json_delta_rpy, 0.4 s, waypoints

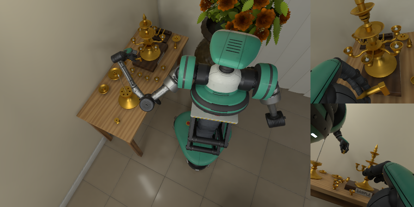R 249 -59 881, -20 78 -59, 24 62 74, 96, tips 15 -12 123, 21 106 124, 4 106 125, -13 107 122, -28 104 102. L 209 574 995, 16 -27 -95, -96 -27 -8, 5, tips 14 -35 124, 24 -55 125, 6 -56 125, -10 -43 56, -22 -42 51. Base. Camera -587 169 2022, 42 17 -89, 20 -97 -9

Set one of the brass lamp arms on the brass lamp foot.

{"right": {"position": {"x": 0.0, "y": -0.1, "z": 0.1}}, "left": {"position": {"x": -109.3, "y": 104.2, "z": -25.3}, "rotation": {"roll": 8.8, "pitch": 6.4, "yaw": 3.3}, "grip": 0.00, "thumb": {"thumb_x": 1.6, "thumb_y": -18.9, "thumb_z": -7.0}, "index": {"index_x": -2.0, "index_y": 8.6, "index_z": -3.7}, "middle": {"middle_x": -0.3, "middle_y": 9.1, "middle_z": -4.4}, "ring": {"ring_x": -0.1, "ring_y": -0.2, "ring_z": -0.1}, "little": {"little_x": 0.7, "little_y": 0.8, "little_z": 0.7}}}
